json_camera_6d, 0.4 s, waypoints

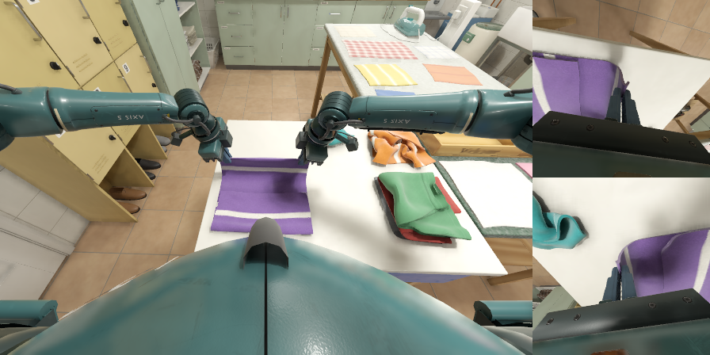R 109 -53 589, -16 40 90, -5 91 -41, 4. L -119 -60 596, 19 42 89, 6 -91 41, 5. Base. Head 0 52. Camera 1333, 0 -62 -78
{"right": {"position": [0.109, -0.053, 0.589], "rotation": [0.986, 0.114, 0.124, -0.054, 0.910, -0.412], "gripper": 0.004}, "left": {"position": [-0.119, -0.060, 0.596], "rotation": [-0.980, 0.026, 0.196, 0.058, -0.909, 0.412], "gripper": 0.005}, "base": [0.000, 0.000, 0.000], "head": [-0.001, 0.901]}

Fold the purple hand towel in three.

{"right": {"position": [0.109, -0.053, 0.590], "rotation": [0.985, 0.116, 0.125, -0.053, 0.904, -0.424], "gripper": 0.000}, "left": {"position": [-0.119, -0.060, 0.596], "rotation": [-0.981, 0.027, 0.194, 0.058, -0.906, 0.420], "gripper": 0.000}, "base": [-0.034, 0.001, 0.000], "head": [-0.005, 0.897]}
